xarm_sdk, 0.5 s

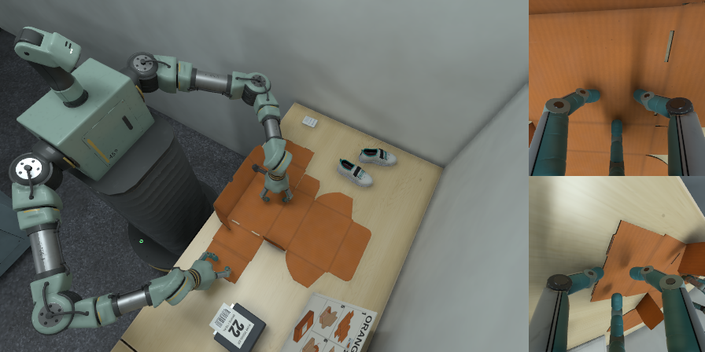R 517 -133 29, 7 50 -86, 12 85 51, 44, tips 0 -30 147, 26 15 146, -26 15 146. L 541 207 20, 1 -7 -100, -50 86 -6, 55, tips 0 36 147, 31 -18 147, -31 -18 147. Base. Camera 803 -212 1111, -28 38 -88, 85 53 -4
right.set_servo_cartesian([516.5, -132.8, 29.1, 149.7, 0.0, 171.8])
right.set_gripper_position(261)
right.move_thumb(0.0, -30.0, 146.8)
right.move_index(25.7, 14.9, 146.5)
right.move_middle(-25.8, 15.0, 146.3)
left.set_servo_cartesian([540.8, 207.0, 19.7, -176.6, -1.6, -149.9])
left.set_gripper_position(332)
left.move_thumb(0.0, 35.7, 146.7)
left.move_index(30.8, -18.3, 146.9)
left.move_middle(-30.9, -18.0, 146.9)
base.move(0.0, 0.0, 0.0)

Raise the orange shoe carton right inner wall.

right.set_servo_cartesian([517.1, -123.5, 37.7, 149.8, 0.0, 171.8])
right.set_gripper_position(264)
right.move_thumb(0.0, -30.4, 146.1)
right.move_index(25.7, 14.8, 146.4)
right.move_middle(-25.8, 14.6, 146.3)
left.set_servo_cartesian([538.4, 206.7, 9.1, -175.5, -2.3, -150.0])
left.set_gripper_position(351)
left.move_thumb(0.0, 40.7, 147.8)
left.move_index(30.8, -18.4, 146.9)
left.move_middle(-30.9, -18.2, 146.9)
base.move(0.0, -0.1, 0.0)
